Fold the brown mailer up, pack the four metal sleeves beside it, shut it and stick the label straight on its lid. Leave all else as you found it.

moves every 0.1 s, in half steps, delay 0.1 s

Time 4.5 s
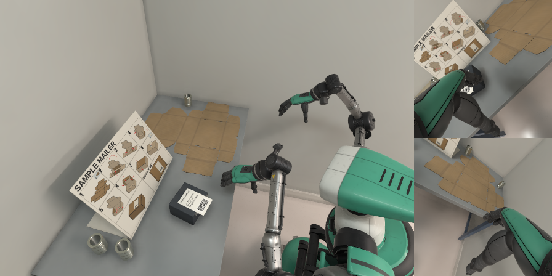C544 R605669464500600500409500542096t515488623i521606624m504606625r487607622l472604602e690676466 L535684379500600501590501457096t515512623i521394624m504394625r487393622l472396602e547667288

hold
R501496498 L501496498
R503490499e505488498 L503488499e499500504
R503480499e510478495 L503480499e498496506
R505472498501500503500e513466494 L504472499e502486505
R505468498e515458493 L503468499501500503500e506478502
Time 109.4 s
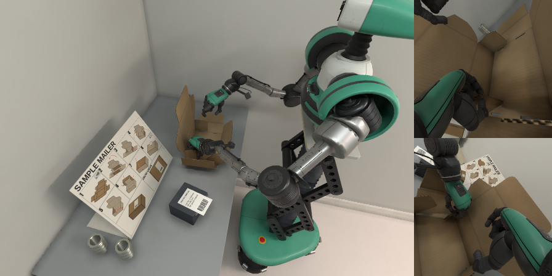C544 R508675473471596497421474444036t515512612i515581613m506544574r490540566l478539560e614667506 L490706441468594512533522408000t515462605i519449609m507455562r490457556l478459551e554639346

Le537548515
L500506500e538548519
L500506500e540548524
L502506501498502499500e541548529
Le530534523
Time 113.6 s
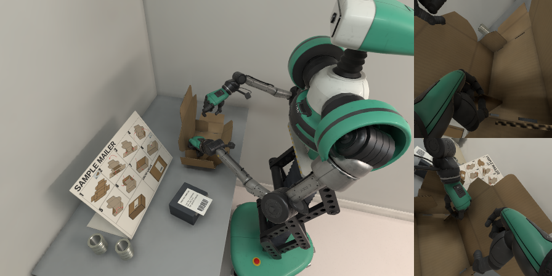C544 R508675473471596497422474444036t515512612i515581613m506544574r490540566l478539560e618661494 L490707442467594512532523408000t516462604i519449608m507455562r490457556l478459551e561663346

R515500530501504498500 L514514528 B505510506
R512500527 L512514525 B504508506
R509502522 L510514520498504499500 B503507505
R509502518500502500500 L509514518t502484491 B503506504
R507502515 L508514513 B503505503
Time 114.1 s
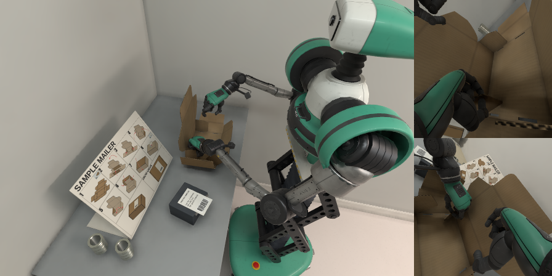C544 R508675473471596497422475443036t515512612i515581613m506544574r490540566l478539560e618659490 L490707442467594512532523408000t516462604i519449608m507455562r490457556l478459551e560663345

R504500512 L505514510 B502504503
R501500509 L502514507 B501503502
hold
L499518497
L499520497
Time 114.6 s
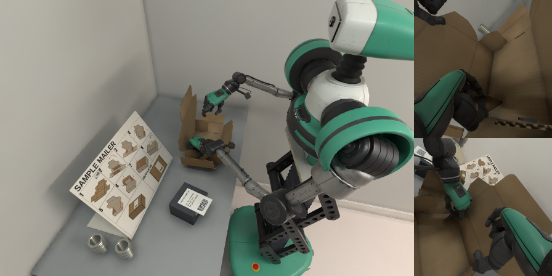C544 R508675473471596498422475443036t515512612i515581613m506544574r490540566l478539560e618658489 L490707442467594512533523408000t515462604i519449608m507455562r490457556l478459551e560663345

hold
L499522497
hold
L499522497497502497500
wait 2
R520524534496494492500 L499522496
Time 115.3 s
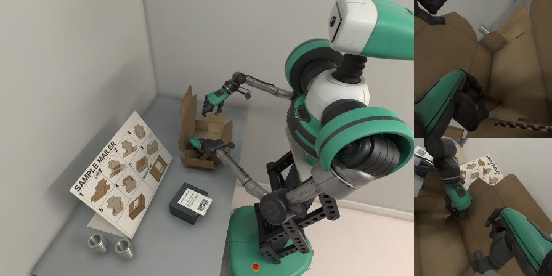C544 R508675473471596498422475443036t515512612i515581613m506544574r490540566l478539560e618658489 L490707442467594512532523408000t515462604i519448608m507455562r490457556l478459551e560663345

R546548564492488487500
R562558572491492489500
R569558564492500493500
R578558550491506495500
R584556539492512497500e568492445
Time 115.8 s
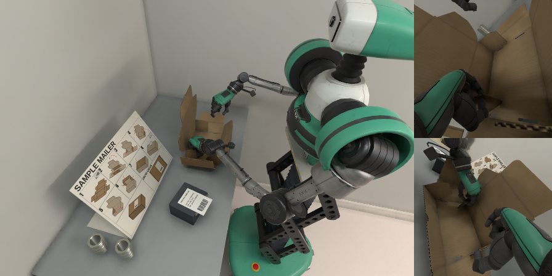C544 R523687487478597490422476442036t515512612i515581613m506544574r490540566l478539560e631654486 L490707442467594512532523408000t515462604i519448608m507455562r490457556l478459551e560663345

R580558532492514499500
R566560523492514499500
R534562512 Lt501485492i504519484m500500501
R502560505
R480552502501500498500 L499524497
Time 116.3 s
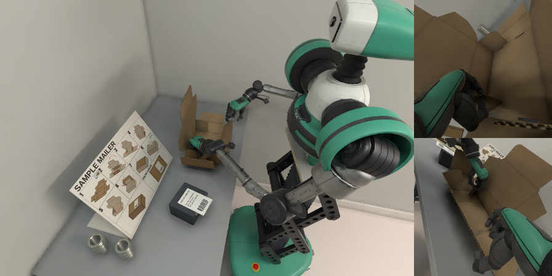C544 R539703493477596487417473451036t515512612i515581613m506544574r490540566l478539560e640654475 L490707442467594512532523408000t515462604i519449608m507455562r490457556l478459551e560663345

R472542503
R466528505 Lt505483491i504517486
R463512509
R463494510501498498500
R464482511
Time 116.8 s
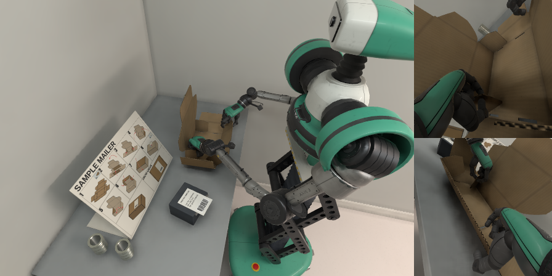C544 R533711494478597487417474451036t515512612i515581613m506544574r490540566l478539560e634657477 L490707442467594512532523408000t515462604i519449608m507455562r490457556l478459551e560663345

R465476509503496497500
R463472504503492497500t500500499
R460472495504484495500
R459474484504476493500
R462476468507472492500
